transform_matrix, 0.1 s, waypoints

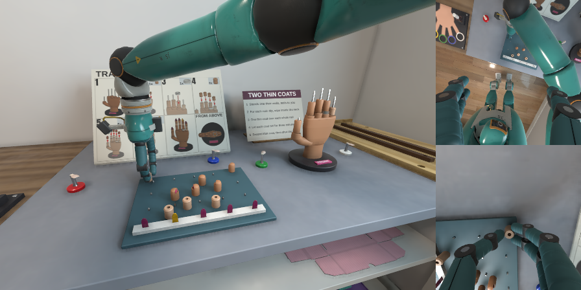R 615 -77 34, 1 0 -100, 97 -25 0, 10, tips 0 -15 146, 12 13 147, -12 11 147. L 435 -66 406, 0 0 -100, 0 -100 0, 126, tips 0 75 145, 12 -74 147, -12 -74 147. Base. Head -28 22. Camera 189 -44 263, 82 -44 -38, -47 -88 0
right matrix: 0.255 0.967 0.005 0.615 0.967 -0.255 0.004 -0.077 0.005 0.004 -1.000 0.034; gripper: 0.010; thumb: 0.000 -0.015 0.146; index: 0.012 0.013 0.147; middle: -0.012 0.011 0.147
left matrix: 1.000 0.000 0.002 0.435 0.000 -1.000 0.001 -0.066 0.002 -0.001 -1.000 0.406; gripper: 0.126; thumb: 0.000 0.075 0.145; index: 0.012 -0.074 0.147; middle: -0.012 -0.074 0.147
base: 0.000 0.000 0.000
head: -0.489 0.384

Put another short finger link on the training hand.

right matrix: 0.255 0.967 0.005 0.613 0.967 -0.255 0.004 -0.082 0.005 0.004 -1.000 0.042; gripper: 0.000; thumb: 0.000 -0.003 0.141; index: 0.012 0.006 0.143; middle: -0.012 0.003 0.143
head: -0.503 0.372
